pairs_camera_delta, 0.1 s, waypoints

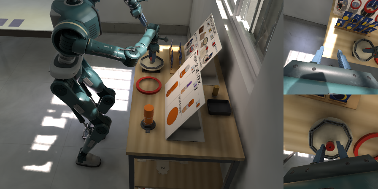R 64 -228 1774, -1 74 67, 37 62 -69, 37. L 18 -481 1870, 48 66 58, -4 68 -74, 44. Base. Camera 1087, 2 -74 -67

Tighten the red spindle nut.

R: position x=+0 y=-1 z=+1 rotation rx=+0.4 ry=-0.4 rz=-0.1 grip=+1 | L: rotation rx=+0.1 ry=+0.1 rz=+0.3 | base forward=+0 left=+0 turn_left=+0.0
